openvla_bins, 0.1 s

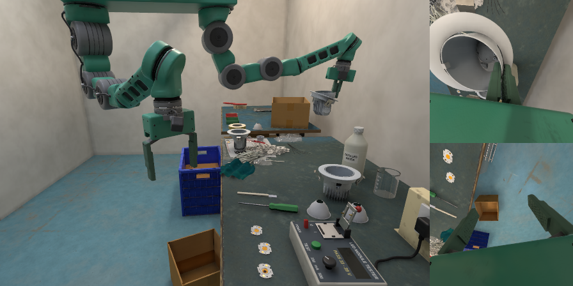R -102 62 590, 3 95 31, -80 21 -57, 104. L 564 -210 1136, -12 94 32, 98 17 -13, 5. Base. Camera 480, -3 -95 -31

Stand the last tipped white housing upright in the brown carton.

128 128 128 128 128 128 255 128 128 128 128 128 128 1 116 131 128
